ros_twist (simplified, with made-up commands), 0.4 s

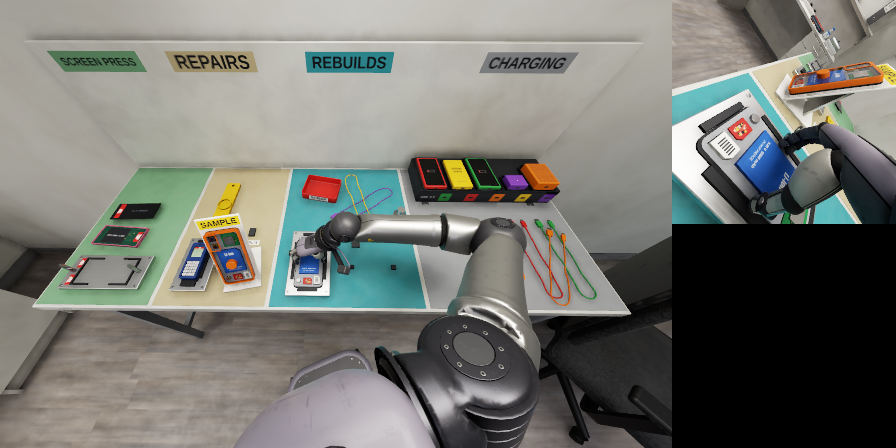R 415 -58 34, 8 -3 -100, 37 93 1, 62, tips 13 2 105, 20 76 106, 6 77 105, -8 34 55. Base. Head -21 55. Camera 118 -27 626, 54 -20 -82, -35 -94 0

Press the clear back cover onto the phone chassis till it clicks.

twist: {linear: {x: -0.004, y: -0.001, z: -0.001}, angular: {x: 0.00, y: 0.00, z: 0.00}}
gripper: {position: 0.062}
thumb: {thumb_x: 0.000, thumb_y: 0.000, thumb_z: 0.000}
index: {index_x: 0.000, index_y: 0.000, index_z: 0.000}
middle: {middle_x: 0.000, middle_y: 0.000, middle_z: 0.000}
ring: {ring_x: 0.000, ring_y: 0.000, ring_z: 0.000}
cmd_vel: {linear: {x: 0.000, y: 0.000}, angular: {z: 0.000}}
head: {pan: 0.00, tilt: 0.00}
